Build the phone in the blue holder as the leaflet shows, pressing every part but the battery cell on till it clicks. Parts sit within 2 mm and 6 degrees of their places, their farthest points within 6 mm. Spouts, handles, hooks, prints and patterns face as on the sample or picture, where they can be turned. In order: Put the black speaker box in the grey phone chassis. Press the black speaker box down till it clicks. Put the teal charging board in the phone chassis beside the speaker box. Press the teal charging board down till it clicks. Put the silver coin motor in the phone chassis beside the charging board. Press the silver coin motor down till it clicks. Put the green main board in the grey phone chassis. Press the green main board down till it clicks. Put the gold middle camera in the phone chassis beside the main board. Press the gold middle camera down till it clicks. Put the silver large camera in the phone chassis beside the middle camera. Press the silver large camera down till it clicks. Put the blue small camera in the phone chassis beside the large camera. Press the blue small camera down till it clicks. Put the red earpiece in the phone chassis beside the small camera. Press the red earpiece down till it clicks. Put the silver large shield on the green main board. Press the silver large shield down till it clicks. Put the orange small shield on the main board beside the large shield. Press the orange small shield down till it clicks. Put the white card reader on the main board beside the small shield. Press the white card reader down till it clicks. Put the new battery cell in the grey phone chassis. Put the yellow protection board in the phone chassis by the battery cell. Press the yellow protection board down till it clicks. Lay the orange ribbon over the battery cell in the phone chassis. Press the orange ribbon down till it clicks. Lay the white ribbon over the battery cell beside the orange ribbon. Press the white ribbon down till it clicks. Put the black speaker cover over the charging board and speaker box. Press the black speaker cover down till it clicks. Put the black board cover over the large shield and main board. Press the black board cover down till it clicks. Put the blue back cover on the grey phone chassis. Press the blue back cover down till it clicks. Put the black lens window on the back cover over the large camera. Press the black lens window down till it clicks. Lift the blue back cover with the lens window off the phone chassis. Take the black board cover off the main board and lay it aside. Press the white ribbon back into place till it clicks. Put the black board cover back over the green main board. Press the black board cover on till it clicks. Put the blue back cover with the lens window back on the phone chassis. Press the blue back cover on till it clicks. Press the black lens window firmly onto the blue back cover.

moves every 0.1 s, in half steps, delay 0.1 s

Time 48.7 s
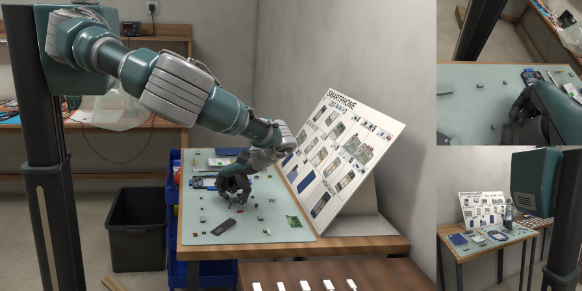C520 R511611452495600497425498566007t517532606i518562608m506544574r490540566l478539560e484527391

R500514502
R500510502
hold
hold
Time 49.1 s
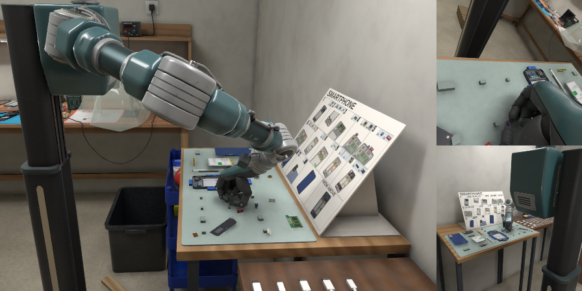C520 R512614452495600496424499566007t517532606i518562608m506544574r490540566l478539560e485528392

hold
R498500502
Rt500502500i500497500
Rt500505500i501495500
hold
Ri500496500
Ri500498500
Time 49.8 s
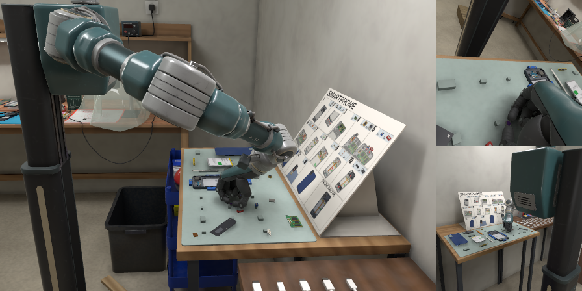C520 R512614452495600496424499566001t517535606i519558608m506543574r490540566l478539560e485528392

Rt500501500
Rt500497500
Rt500500499i500497499m500500499r500500498l501500499
R498498502t501502498i501495498m500500497r500500497l501500497
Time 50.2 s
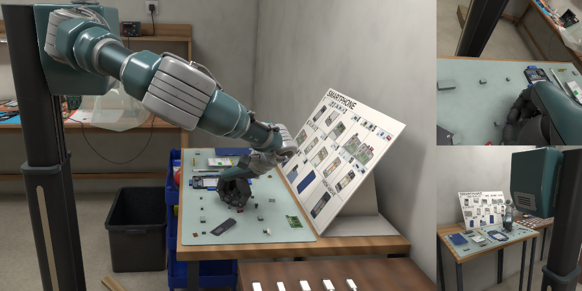C520 R512614452495600496424499566000t517535606i519557608m506543574r490540566l478539560e485528392

R498492502m500500497
R495484503500498500500m500500497r500500497l501500497
R487476514500488500500t500504499m500500497r500500497
R472474529500474500500m500500497l500500498
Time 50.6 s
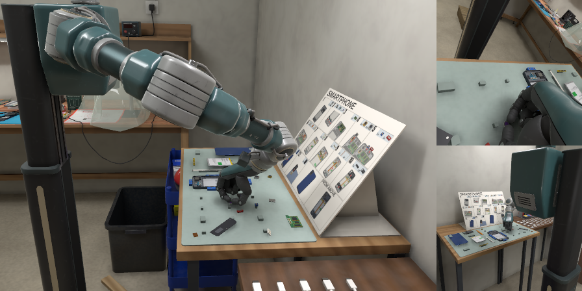C520 R511612452495600496424499565000t518535606i519555608m506543570r490540562l479539556e484527391

R449482558500450500500m500500497r500500497l500500498e534492539
R427494578500430500500m500500497l500501498e547500564
R417500588500418500500e555508585
R419502585500420500500m500501498r500501499l500501498e550512591
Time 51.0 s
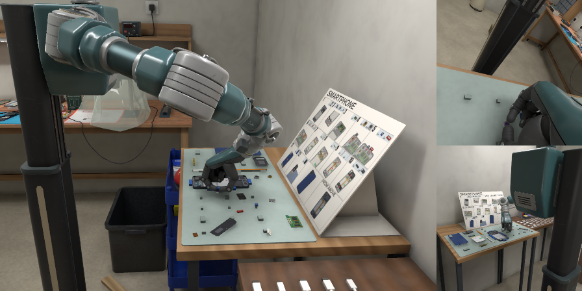C520 R501609464497600495405499532000t518536606i519555608m506544566r490540559l479540554e490526398

R435508565500436500500
R456510543500458500500
R478508520500480500500m500500499r500501499l500501499
R493502507500494500500
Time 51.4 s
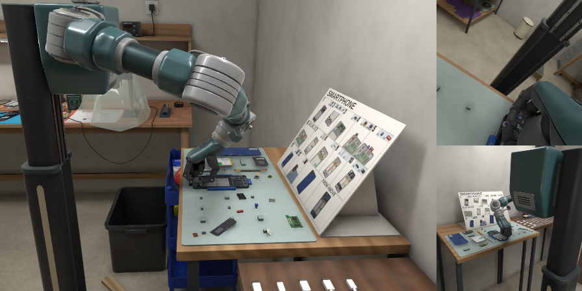C520 R489611476499600494400499492000t518536606i519555608m506545565r490541559l478540552e498529414

hold
hold
hold
R495504505
R495506507
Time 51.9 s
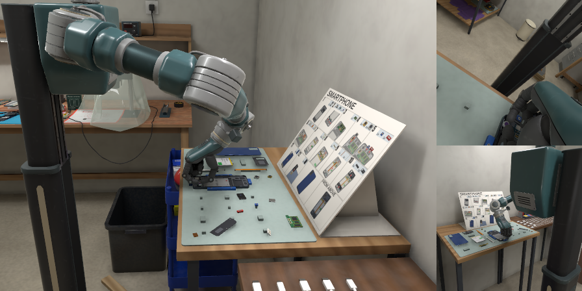C520 R489611476499600494400499491000t518536606i519555608m506544564r490541558l478541552e498529415

R495508505
hold
R496504501
hold
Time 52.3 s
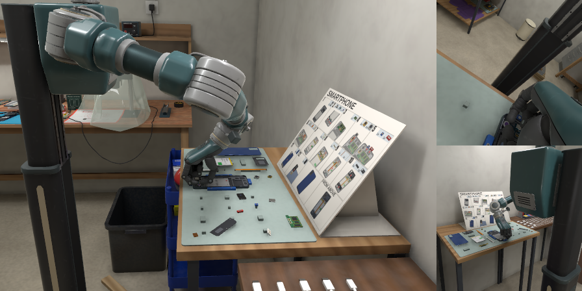C520 R489612477499600494400499491000t518536606i519555608m506544564r490541558l478541552e498530416

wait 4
R498498502
hold
hold
hold
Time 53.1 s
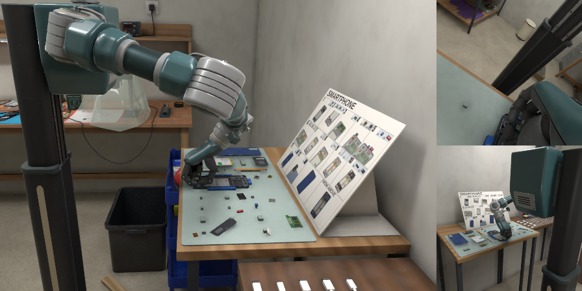C520 R489613477499600494400499491000t518536606i519555608m506544564r490541558l478541552e498530416

Rt500502499i500498499
Rt500499500i500499500
Ri500501500
Rt500498500i500502500
Rt500497500i499505500m500500502r500500501l500499501
